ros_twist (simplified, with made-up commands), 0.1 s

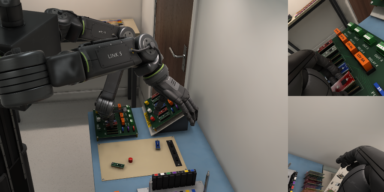R 560 -101 501, 0 0 -100, 100 0 0, 81, tips 13 -10 103, 18 89 104, 3 90 105, -11 90 102, -24 88 86. L 213 384 45, 11 6 -99, 43 -90 -1, 17, tips 13 -24 104, 20 -55 105, 6 -54 105, -8 -34 50, -18 -34 46. Base. Camera 640 -829 1020, -19 82 -54, 97 24 3

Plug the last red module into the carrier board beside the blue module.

right_twist: {linear: {x: 0.000, y: 0.000, z: 0.000}, angular: {x: 0.00, y: 0.00, z: 0.00}}
right_gripper: {position: 0.081}
right_thumb: {thumb_x: 0.000, thumb_y: 0.000, thumb_z: 0.000}
right_index: {index_x: 0.000, index_y: 0.000, index_z: 0.000}
right_middle: {middle_x: 0.000, middle_y: 0.000, middle_z: 0.000}
right_ring: {ring_x: 0.000, ring_y: 0.000, ring_z: 0.000}
right_little: {little_x: 0.000, little_y: 0.000, little_z: 0.000}
left_twist: {linear: {x: -0.001, y: -0.001, z: -0.010}, angular: {x: 0.05, y: 0.11, z: -0.18}}
left_gripper: {position: 0.002}
left_thumb: {thumb_x: 0.000, thumb_y: 0.000, thumb_z: 0.000}
left_index: {index_x: 0.000, index_y: 0.000, index_z: 0.000}
left_middle: {middle_x: 0.000, middle_y: 0.000, middle_z: 0.000}
left_ring: {ring_x: 0.000, ring_y: 0.000, ring_z: 0.000}
left_little: {little_x: 0.000, little_y: 0.000, little_z: 0.000}
cmd_vel: {linear: {x: 0.000, y: 0.000}, angular: {z: 0.00}}
